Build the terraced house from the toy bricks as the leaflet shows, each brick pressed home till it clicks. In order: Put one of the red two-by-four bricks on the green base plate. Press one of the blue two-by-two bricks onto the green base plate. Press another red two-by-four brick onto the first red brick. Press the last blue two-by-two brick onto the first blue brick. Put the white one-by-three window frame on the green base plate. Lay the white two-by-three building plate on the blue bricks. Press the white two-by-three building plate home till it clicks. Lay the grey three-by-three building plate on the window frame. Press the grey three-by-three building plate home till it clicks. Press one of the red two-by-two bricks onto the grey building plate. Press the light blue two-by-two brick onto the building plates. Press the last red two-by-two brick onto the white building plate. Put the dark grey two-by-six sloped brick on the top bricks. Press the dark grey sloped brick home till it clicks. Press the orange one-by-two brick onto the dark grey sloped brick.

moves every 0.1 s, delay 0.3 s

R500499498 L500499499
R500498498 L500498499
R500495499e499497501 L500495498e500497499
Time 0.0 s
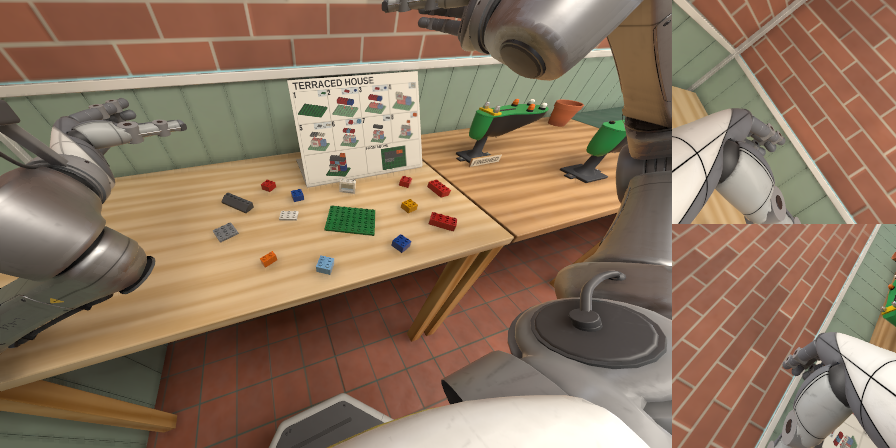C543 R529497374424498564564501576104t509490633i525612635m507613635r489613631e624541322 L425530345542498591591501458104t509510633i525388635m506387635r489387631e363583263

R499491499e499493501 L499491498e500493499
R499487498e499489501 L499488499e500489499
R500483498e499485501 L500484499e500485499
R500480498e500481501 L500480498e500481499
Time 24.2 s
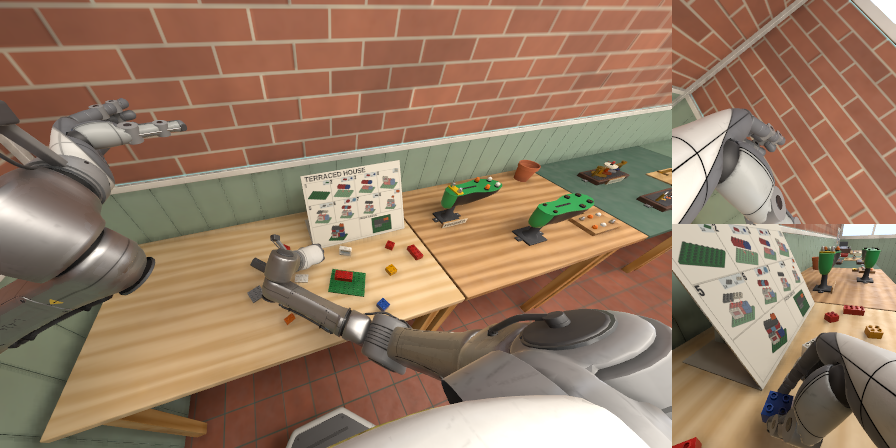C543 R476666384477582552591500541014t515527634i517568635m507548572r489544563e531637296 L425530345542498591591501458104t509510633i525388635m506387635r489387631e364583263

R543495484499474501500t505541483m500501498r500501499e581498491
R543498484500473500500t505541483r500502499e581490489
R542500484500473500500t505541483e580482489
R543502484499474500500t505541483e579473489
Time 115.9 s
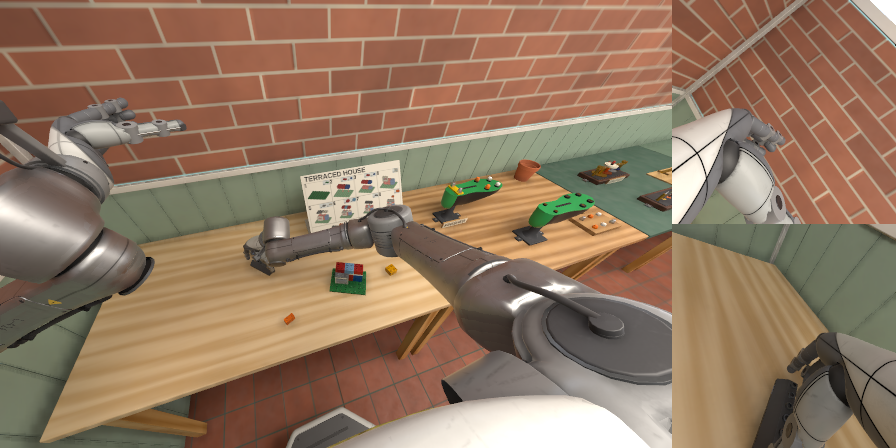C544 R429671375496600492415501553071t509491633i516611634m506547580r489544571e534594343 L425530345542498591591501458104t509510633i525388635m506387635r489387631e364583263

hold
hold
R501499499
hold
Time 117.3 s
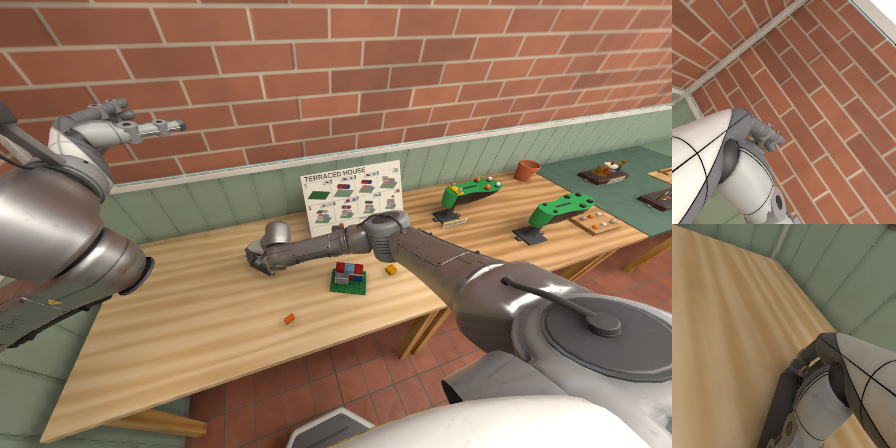C544 R429675375496600492415501553062t510497634i517603636m507547578r489544569e533596341 L425530345542498591591501458104t509510633i525388635m506387635r489387631e364583263

Rt502547497m500500497r500500497
Rt502547497m500500497r500501497
R501494499t502547497m500500497r500501497
R501486499t502547497i504453496m500500497r500501497
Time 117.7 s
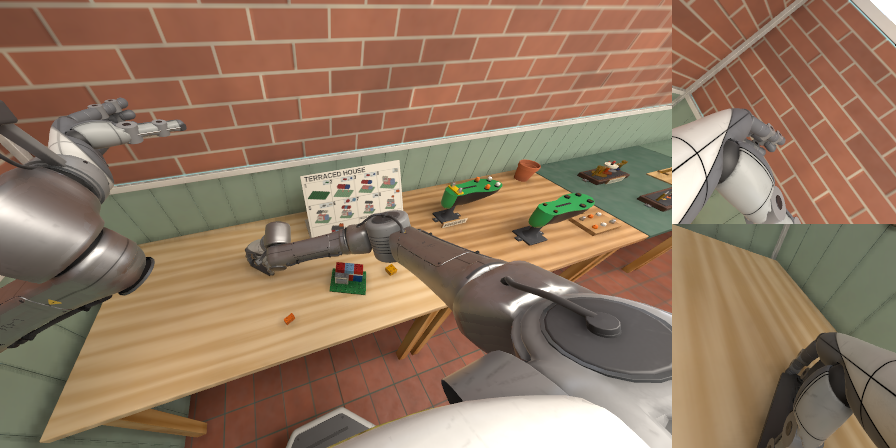C544 R429675375496600492415501553061t510498635i516603636m507547574r489544565e533596341 L425530345542498591591501458104t509510633i525388635m506387635r489387631e364583263

R504476499500499500500t502547497m500500497r500501498e506485509
R508468498500498500500t502547497m500501498e511479513
R518464497500496500500t502547497m500501498r500502499e523476515
R531463495500495500500t502547497m500501499e535475515
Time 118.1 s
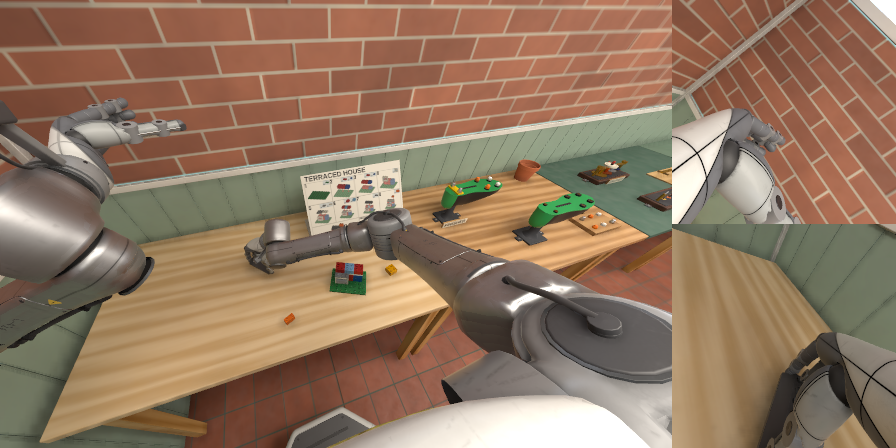C544 R429671375496600492415501553061t510498635i517603636m507547570r489545561e534595342 L425530345542498591591501458104t509510633i525388635m506387635r489387631e364583263

R544468494500494500500t502547497m500501499e546475513
R553477493500492500500t502547497e552476509
R557486492499492500500t502547497e553478504
R559492492499492500500t502547497e552478500
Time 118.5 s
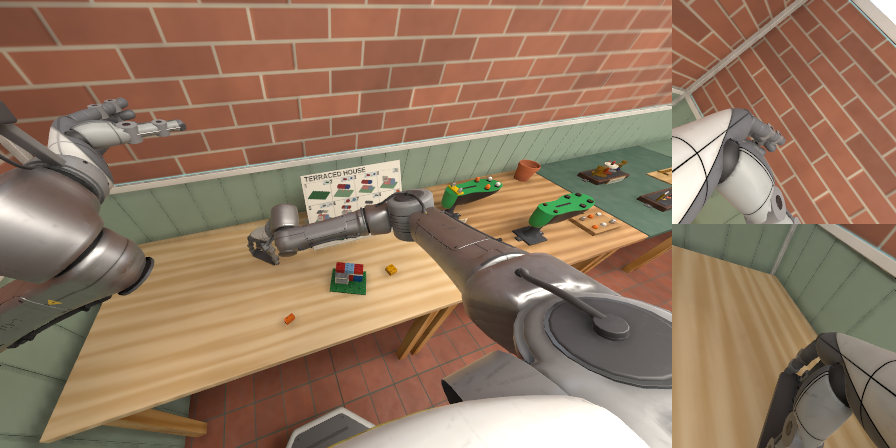C544 R439656374496600493412500548061t510498635i518603636m507548568r489547560e546586348 L425530345542498591591501458104t509510633i525388635m506387635r489387631e364583263

R559497491499491500500t503547497
R559499491499491500500t503547497
R559500491499491500500t503547497
R559500491499492499500t503547497
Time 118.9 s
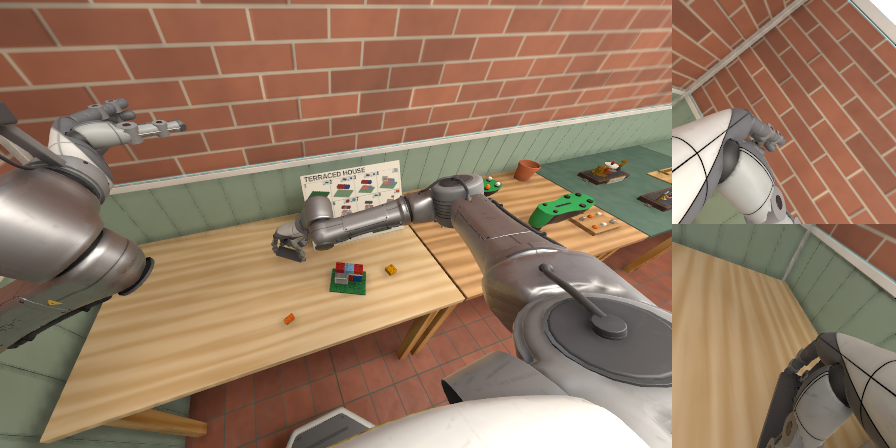C544 R463651371496600493407499537062t510498635i518603636m507549568r489547560e569577350 L425530345542498591591501458104t509510633i525388635m506387635r489387631e363583263

R555501492499493499500t503547497
R550502493500494500500t503547497
R544502493500495500500t503547497
R538503493499496500500t503547497e517476493
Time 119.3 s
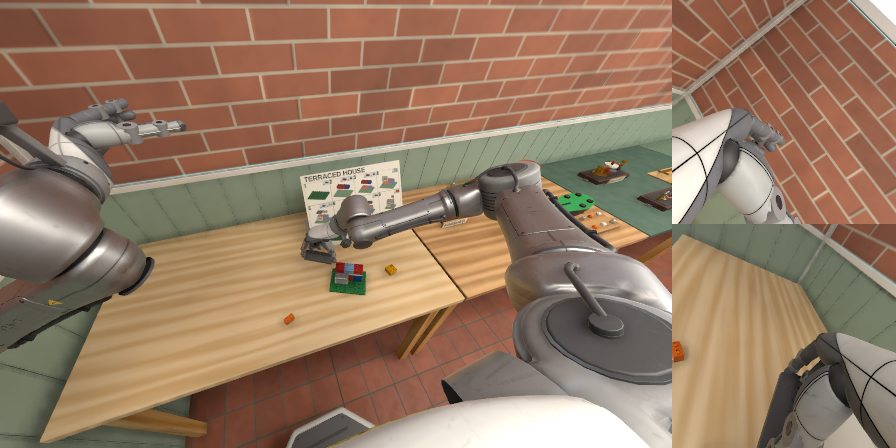C544 R488651368497600493403499526062t510498635i518603636m507549568r489547560e590567345 L425530345542498591591501458104t509510633i525388635m506387635r489387631e363583263

R530504495499497499500t503547497e510480496
R523505496499498499500t504547497
R514507497t504547497
R505508498t504547497
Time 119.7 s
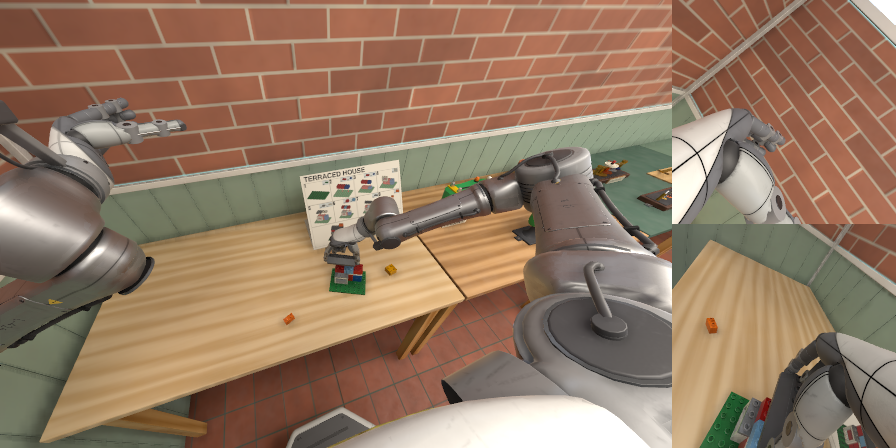C543 R506652365497600493402498519062t510498635i518603636m507549568r489547560e603558340 L425530345542498591591501458104t509510633i525388635m506387635r489387631e363582263

R501506498t504546497
Rt504546497
Rt504546497
Rt504546497
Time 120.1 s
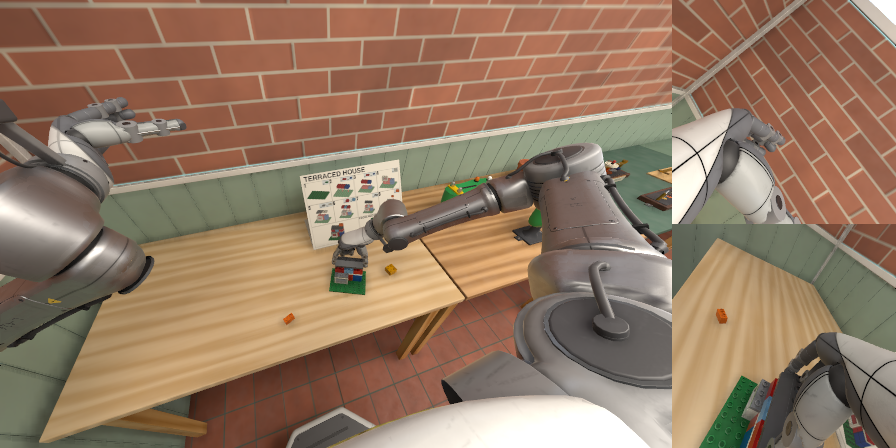C543 R511655365497600492402499518062t510498635i518603636m507549568r489547560e605555339 L425530345542498591591501458104t509510633i525388635m506387635r489387631e363582263

Rt504546497
Rt504546497
R499499498t505546497
R498499498t505546497
Rt505546497
Rt505546497
Rt505546497
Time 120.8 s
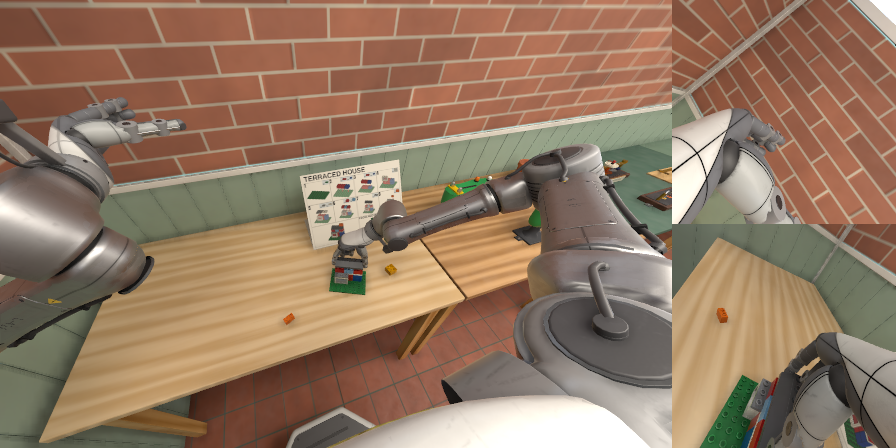C544 R511655364498600492402499518061t510498635i518603636m507549568r489547560e605556339 L425530345542498591591501458104t509510633i525388635m506387635r489387631e363582263

Rt505546497
R500500498501500500500t505546497
R500500498503500499500t505546497
R500500498504501498500t506546497
R500501498t506546497
R500502498t506546497
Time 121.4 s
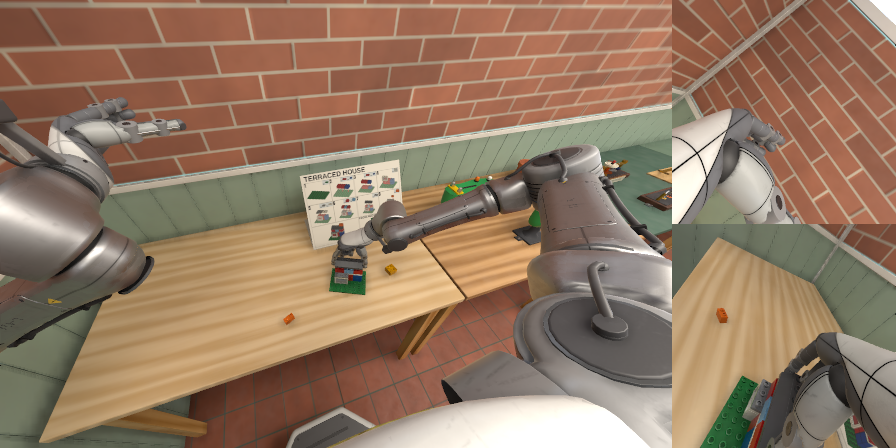C544 R511655364498600492402499518061t510498635i518603636m507549568r489547560e606557339 L425530345542498591591501458104t509510633i525388635m506387635r489387631e363582263

R500502499t506546497
R500502499t506546497i501453495
R500503499t506546497
R500506499t506546497
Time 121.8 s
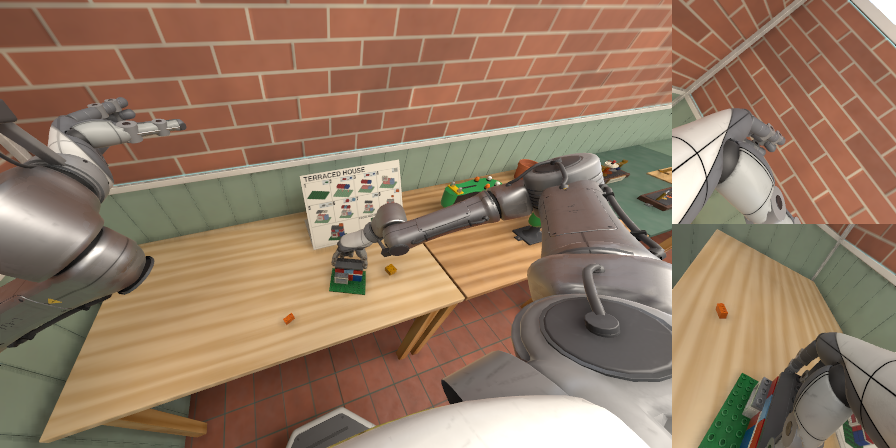C543 R511656364499600495402500519061t510498635i518603636m507549568r489547560e607560337 L425530345542498591591501458104t509510633i525388635m506387635r489387631e363582263

R500510499t506547497i502454496
R501514499t507548497
Rt502548497i503455496
Rt502548497
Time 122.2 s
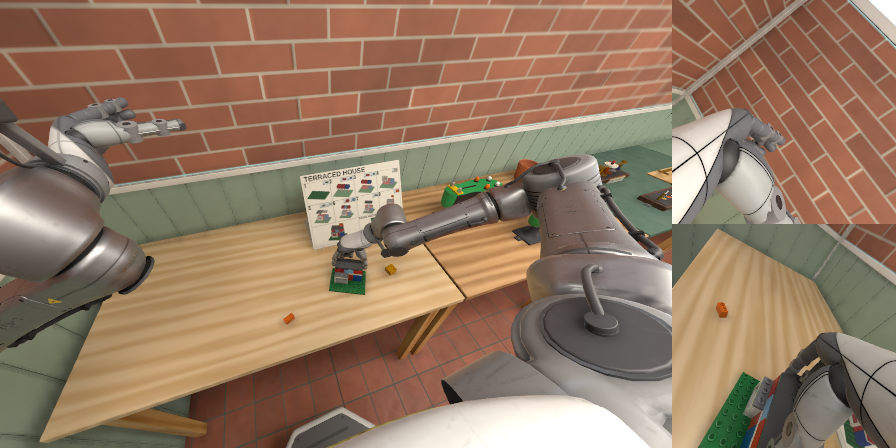C543 R511657365499600496402500518062t510497634i516602636m507549568r489547560e607560338 L425530345542498591591501458104t509510633i525388635m506387635r489387631e363582263

Rt502548497
Rt502548497
R502509499t501532501i502470500
R502504499t500507501i500493501
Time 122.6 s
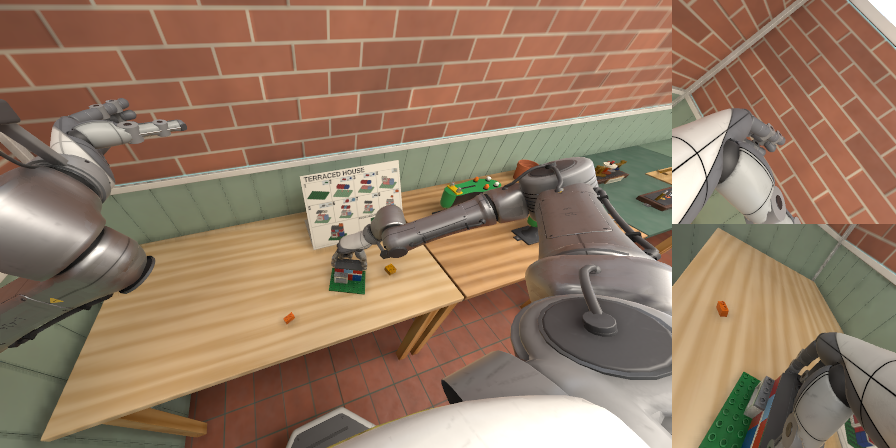C543 R511658365499600496402500518062t510497634i516601636m507549568r489547560e606562339 L425530346542498591591501458104t509510633i525388635m506387635r489387631e363583264

R502500499t500499500i499500500
R501500499i499500500
R501498498t500500501i500500501
R501492498t500500501i500500501
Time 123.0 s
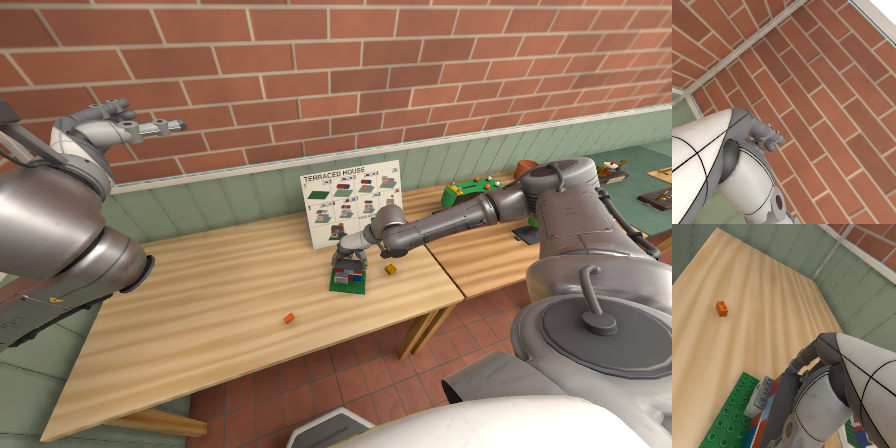C543 R511658365499600496402500519064t510496634i517603636m507549568r489547560e607561338 L425530346542498591591501458104t509510633i525388635m506387635r489387631e363583263

R500484498t500498500i500502500
R499475499
R494472500501500503500i500503499m500499502r500499502
R483479503503500509500i500503499m500498507r500497506
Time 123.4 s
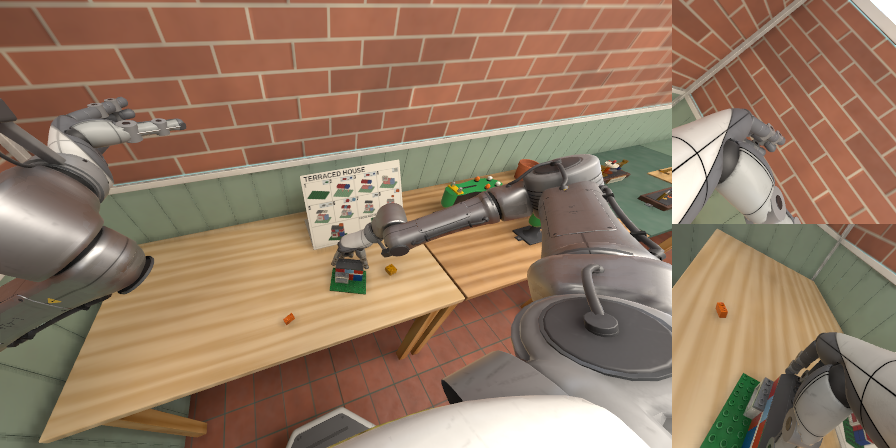C544 R511656364499600496402500519067t509493634i516605636m507549568r489547560e607560337 L425529345542498591591501458104t509510633i525388635m506387635r489387631e363582263

R475489505504500512500i500504499m500498508r500497507
R475497506504500512500m500499508r500498507
R480502505503501511500t500499500i500504499m500500505r500499505
R486505503502501508500m500501504
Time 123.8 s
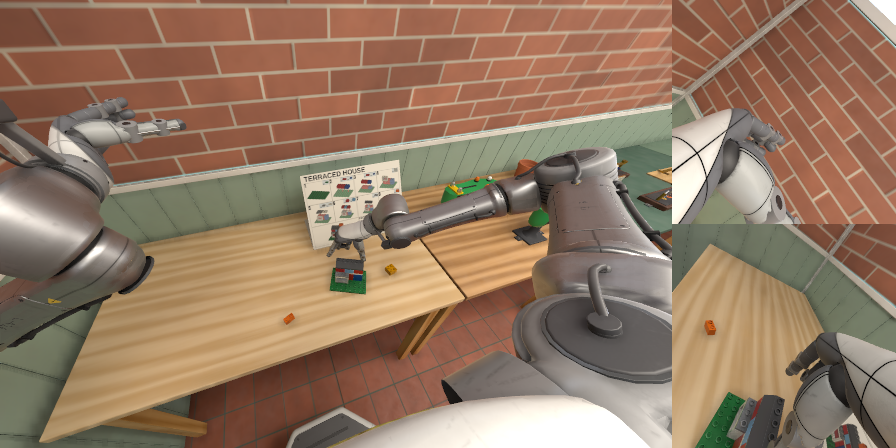C543 R506646366491600499402491519069t509492634i516606636m507547572r489545564e609556337 L425530345542498591591501458104t509510633i525388635m506387635r489387631e363582263

R492506501502500504500r500500502
R496507499
R499509500
R500512501
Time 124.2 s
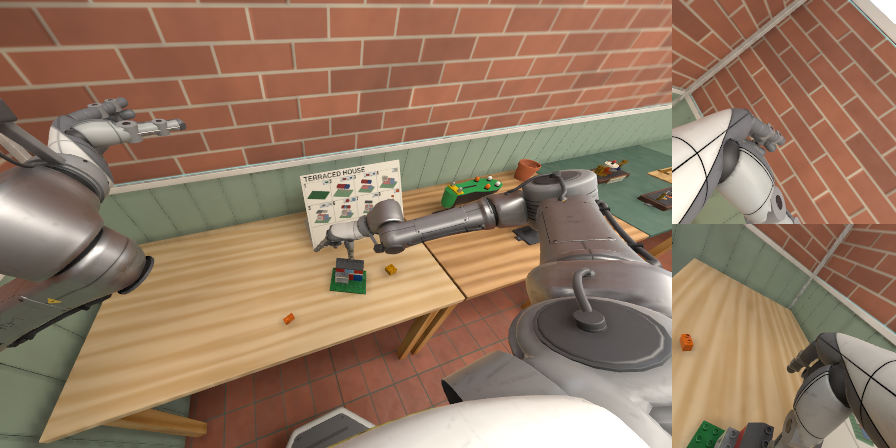C544 R498647368478597502404478519072t509491633i516611635m507547579r489543570e608566335 L425530345542498591591501458104t509510633i525388635m506387635r489387631e363582263

R501516501
R501519500500500501500
R503519499t500503501
R504519499
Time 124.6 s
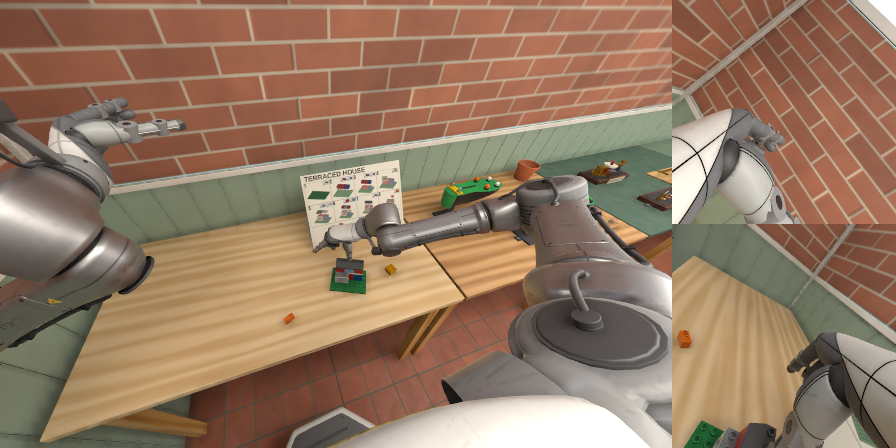C543 R497650370478598504404478518073t509489633i516611635m507547580r489543571e607569336 L425530345542498591591501458104t509510633i525388635m506387635r489387631e363583264

Rt501505502
Rt501506502
hold
R505513499i500498501
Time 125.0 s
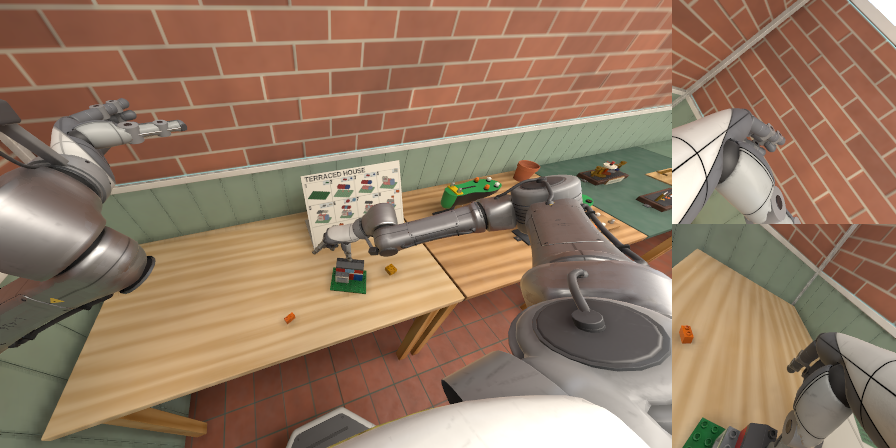C543 R497651370482598504403482518075t508488632i516611635m507547580r489543571e606570338 L425530346542498591591501458104t509510633i525388635m506387635r489387631e364583264

R505503499t501507501i500494500
R504493499t501510501i500491501
R502487499t502511501i500491500
R498485495t502511500i500491500
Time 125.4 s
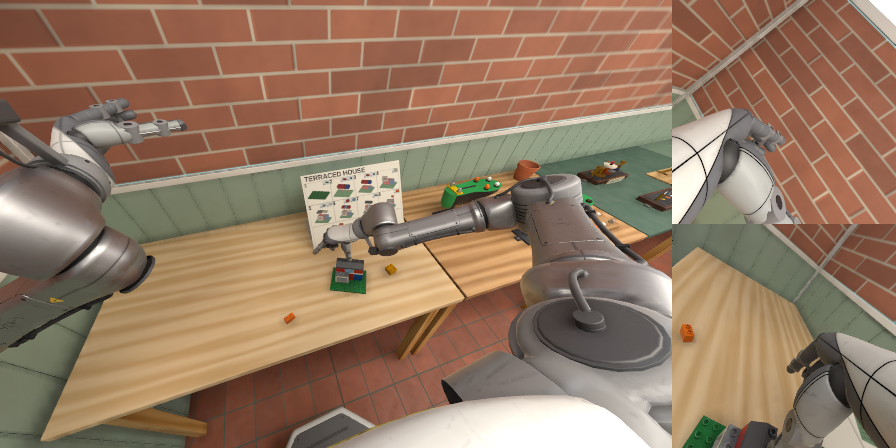C543 R497651370483598504403482518072t509490633i516609635m507547580r489543571e605569338 L425530346542498591591501458104t509510633i525388635m506387635r489387631e364583264

R491486487498502502500t502510500i500490500
R484490479495505500500t502510500i500490500
R476496471492508500500t502510500i500489500
R470500464489511500500t502510500i500489500
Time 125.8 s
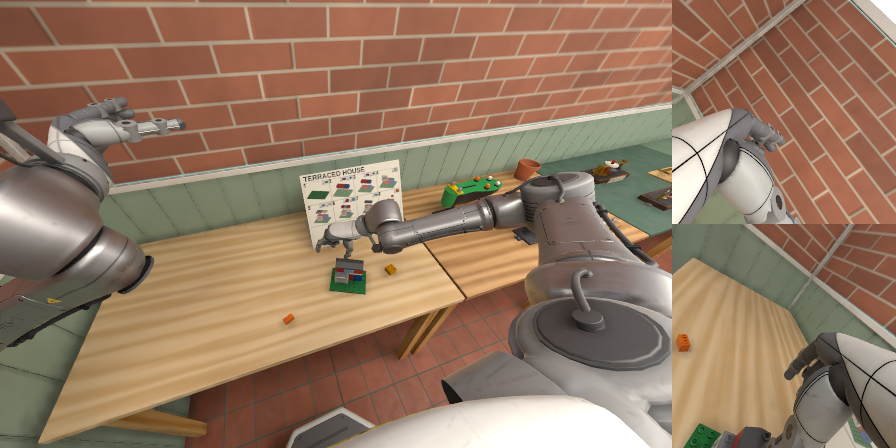C544 R496646368478597503404478519052t511504634i516596636m507547580r489543571e608567335 L425529345542498591591501458104t509510633i525388635m506387635r489387631e363582263

R467502460486514500500t502510500i500495500e483543495
R466504459484516500500t501508500i500495500e477545494
R466507459484517501500t500502500i501493499e475549490
R469511460484516502500t499496500i500499500
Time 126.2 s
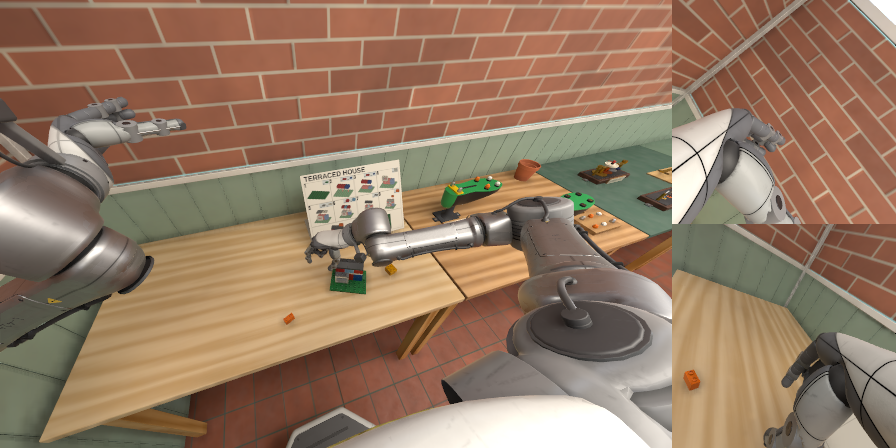C544 R485644354478597492408482535032t513517634i516582636m507547580r489543571e605580333 L425530345542498591591501458104t509510633i525388635m506387635r489387631e363582263

R473518464485515503500t500499500i499500500
R478523471488513504500t500503500i500498500
R484527479491510504500t501518497i502482496m500500498r500500498
R490529486493508503500t500502500i500501500m499500500r499500500
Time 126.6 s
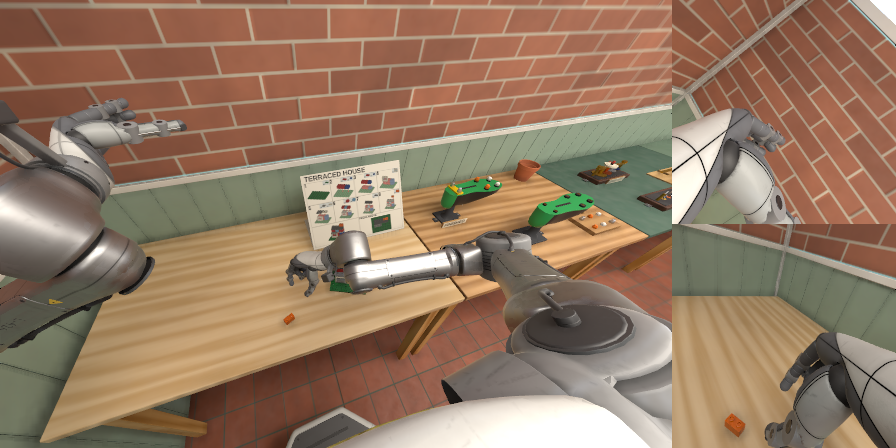C543 R471649337472592474420493560028t513519634i517579635m507547580r489543571e596601329 L425530345542498591591501458104t509510633i525388635m506387635r489387631e363583263

R494526491495506502500i499506501r500500501
R498522495497504501500t499493501m500500501r500500501
R500516498498502501500
R500511499499501501500
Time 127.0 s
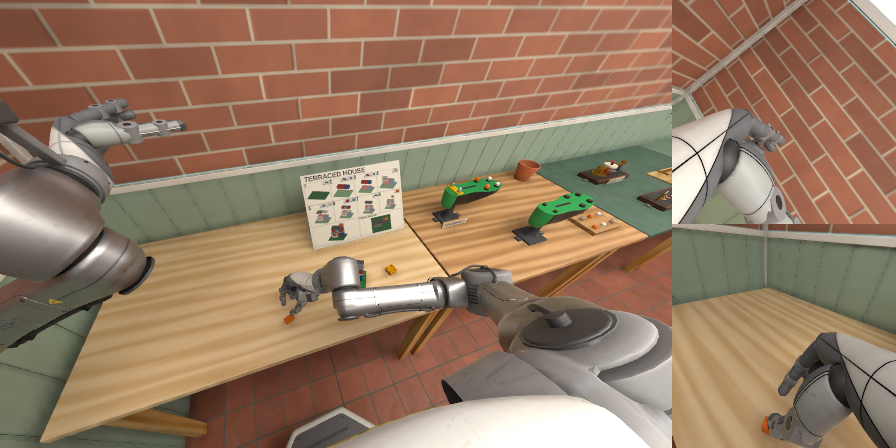C543 R464661328463587466430499572017t515527633i517573635m507547579r489543571e589618318 L425530345542498591591501458104t509510633i525388635m506387635r489387631e363583263

R500505499
R501501499
hold
hold
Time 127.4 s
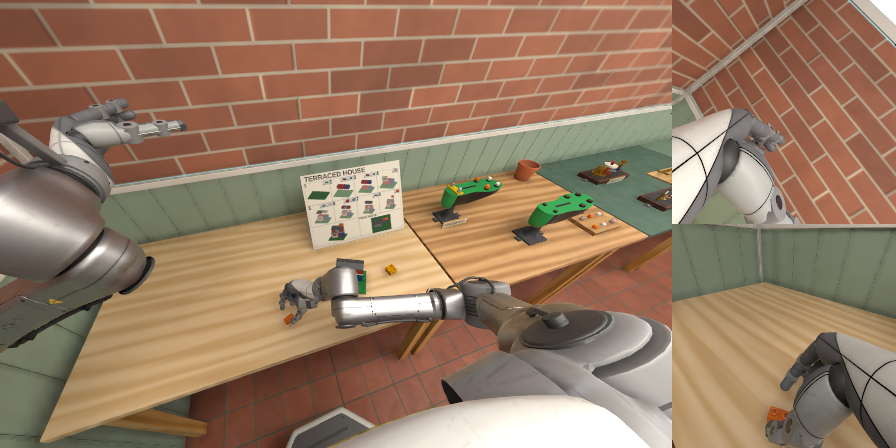C543 R463667328461585465433500574024t514523634i516578636m507547580r489543571e588623312 L425530345542498591591501458104t509510633i525388635m506387635r489387631e363583263

hold
hold
R501499500
hold
R501499500
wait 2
R500503499t500501500i500499500
R499507499t501504500i500495500
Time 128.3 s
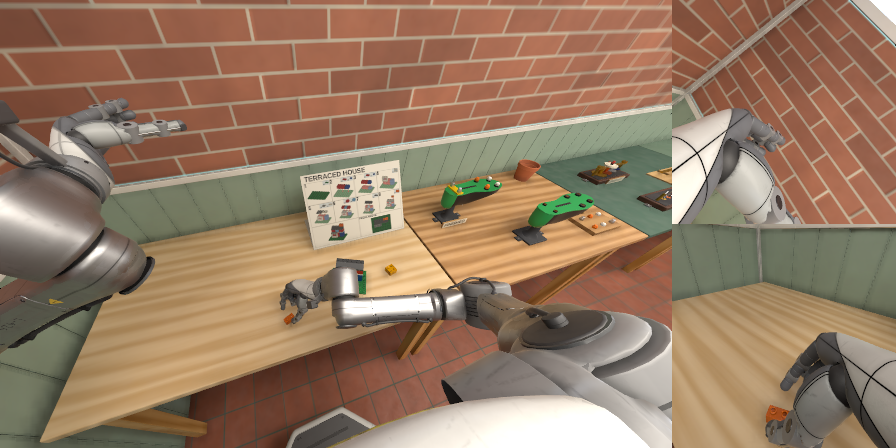C543 R464667328461585465433500574024t514523634i516578636m507547580r489543571e588623312 L425530345542498591591501458104t509510633i525388635m506387635r489387631e363583263

R499511499t501505500
R500514500500501500500t501504500i500494500
R501512499t501504500i500494500
R501508499i500494500
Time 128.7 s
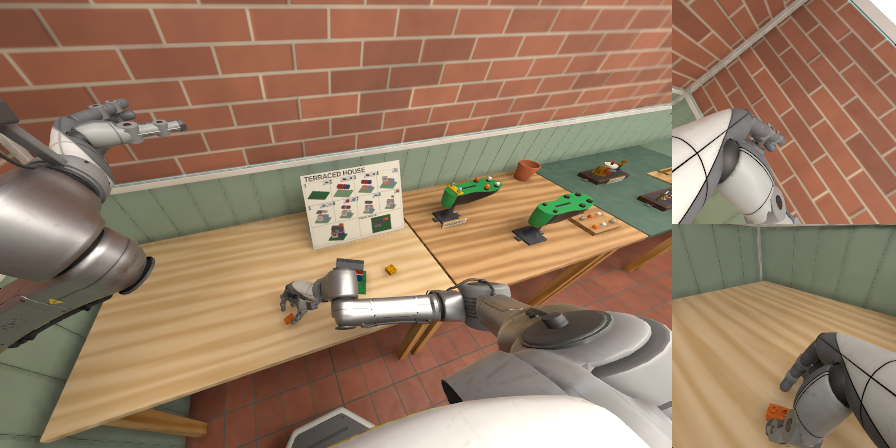C543 R463669328461585465433500574020t514525634i516576636m507547580r489543571e588624311 L425530345542498591591501458104t509510633i525388635m506387635r489387631e363583263

R500504499t500503500i500494500
Rt501503500i501494500
Rt501504500i501494500
Ri501494500
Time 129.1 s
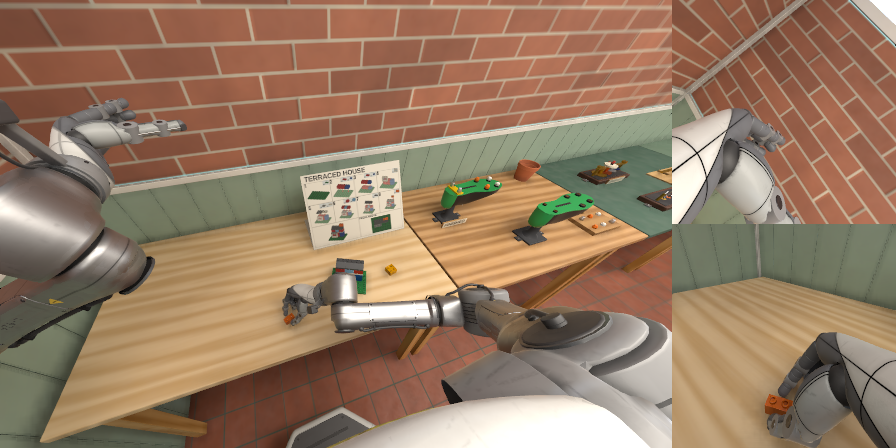C543 R464674328461585465433500574012t515529634i516569636m507547580r489543571e587626309 L425530345542498591591501458104t509510633i525388635m506387635r489387631e363583263

Rt500504500i500494500
Rt500506499i501492498
Rt502522492i504478489m500500498r500500497
Rt504537483i507465479m500500496
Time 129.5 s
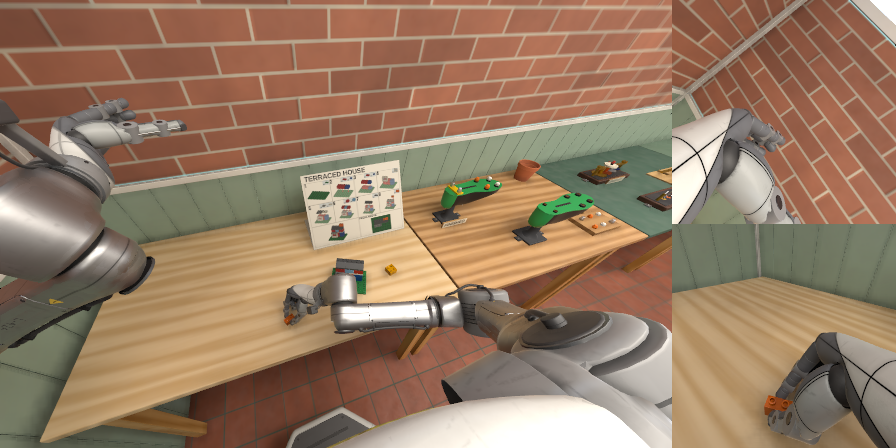C543 R463674328461585465433500574006t516533634i517562636m507547580r489543571e587626309 L425530345542498591591501458104t509510633i525388635m506387635r489387631e363583263

Rt505541479i508462476r500500497
Rt505540480i507461476m500500497r500500497
R500498499t505540480m500500497r500500497e499496506
R501491499t505539480m500500497r500500497e500494508
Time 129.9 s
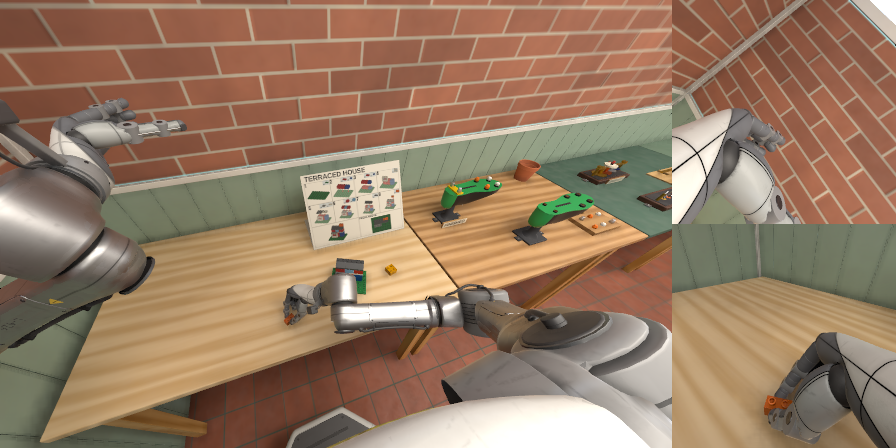C543 R463674328461585465433500574002t516535634i518560635m507547577r489543569e587626309 L425530345542498591591501458104t509510633i525388635m506387635r489387631e363583263

R501483499t505539481m500500497r500501497
R503473500500503500500t505539481m500500497r500501497
R506464503500507499500t505539481m500500497r500501497
R515458508500512499500t505539481m500500497
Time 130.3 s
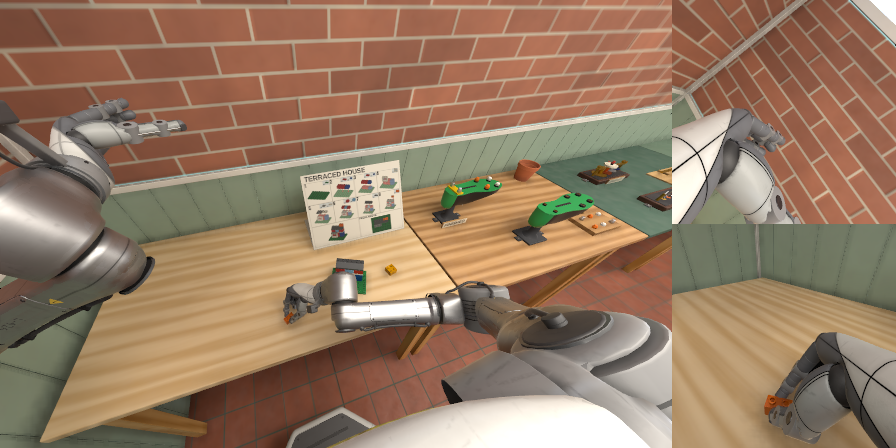C543 R464672328461585465433500574002t516536633i518560635m507548573r489543565e587625310 L425530345542498591591501458104t509510633i525388635m506387635r489387631e363583263

R525457514499515500500t505539481m500501497r500501498
R535464522499518500500t505539481
R543473528500521499500t505539481r500502499e526490492
R548483531500523499500t505539481e528490488
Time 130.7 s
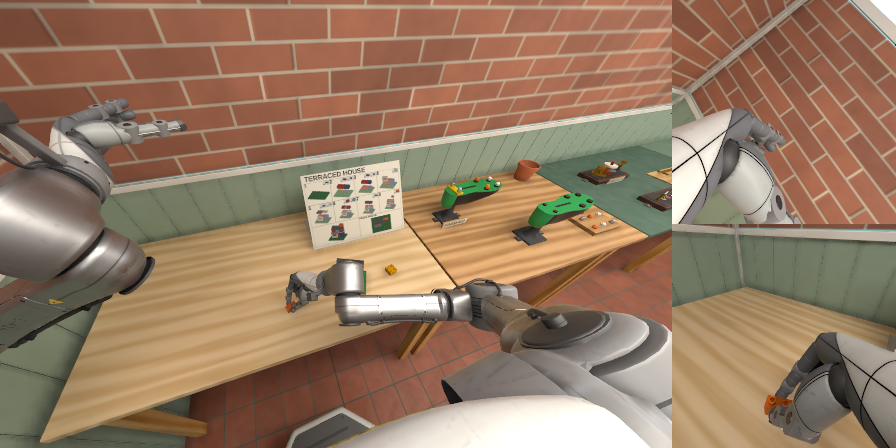C543 R468656331457585471444500583002t516536634i518560635m507548570r489545562e591623311 L425530345542498591591501458104t509510633i525388635m506387635r489387631e364583263

R549491532499523499500t505539481
R550496532499523499500t505539481
R549499532500522499500t505539481
R546501530500520499500t505539481
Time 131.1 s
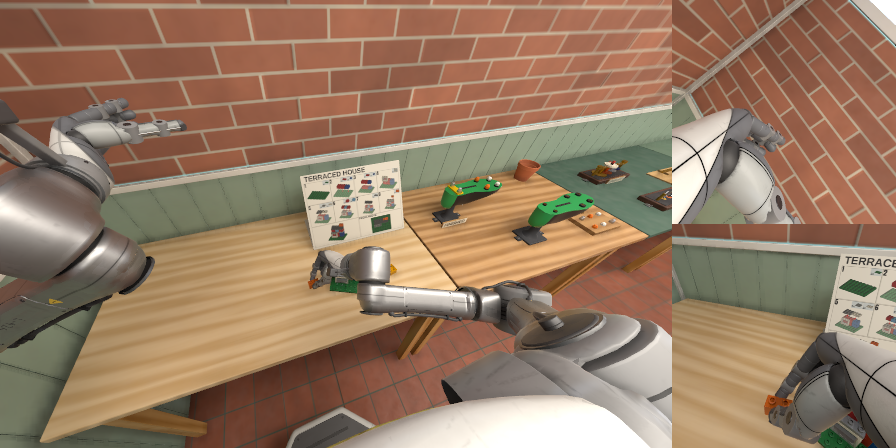C543 R487645344450585485473502596003t516536634i518560635m507549568r489547560e602619306 L425530345542498591591501458104t509510633i525388635m506387635r489387631e363583263

R542503528500517499500t505539481e515493489
R537503525500514499500t505539481e513492493
R531503521500511499500t505539481e511494494
R525505516500507499500t505539481
